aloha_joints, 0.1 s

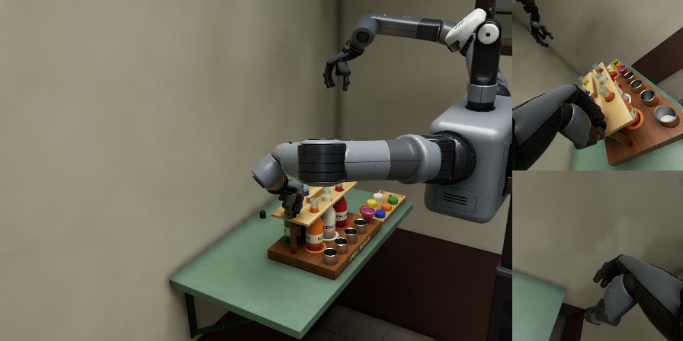R joints 110 88 -99 84 -87 64 -148, 628 -345 405, 0 0 -100, 97 -23 0, 50, tips 16 13 124, 27 80 125, 6 80 124, -13 40 66. L joints 84 87 -94 120 133 -35 -59, 492 166 176, 7 -13 -99, -14 98 -14, 14, tips 13 -32 122, 25 -61 125, 6 -63 125, -14 -43 57. Torso joints 708. Base. Camera -301 1356 960, 56 -72 -41, -81 -59 -5
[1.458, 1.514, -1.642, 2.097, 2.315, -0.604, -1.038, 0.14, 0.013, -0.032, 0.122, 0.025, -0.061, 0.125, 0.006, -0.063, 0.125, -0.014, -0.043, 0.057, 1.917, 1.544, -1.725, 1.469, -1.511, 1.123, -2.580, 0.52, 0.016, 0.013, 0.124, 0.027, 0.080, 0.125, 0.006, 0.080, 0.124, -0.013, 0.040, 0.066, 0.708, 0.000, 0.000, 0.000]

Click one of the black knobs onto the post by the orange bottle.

[1.458, 1.521, -1.638, 2.099, 2.320, -0.611, -1.040, 0.00, 0.013, -0.033, 0.122, 0.025, -0.061, 0.124, 0.006, -0.061, 0.125, -0.013, -0.043, 0.056, 1.918, 1.544, -1.725, 1.472, -1.512, 1.124, -2.577, 0.52, 0.016, 0.013, 0.124, 0.027, 0.080, 0.125, 0.006, 0.079, 0.124, -0.013, 0.040, 0.067, 0.708, 0.000, 0.000, 0.000]
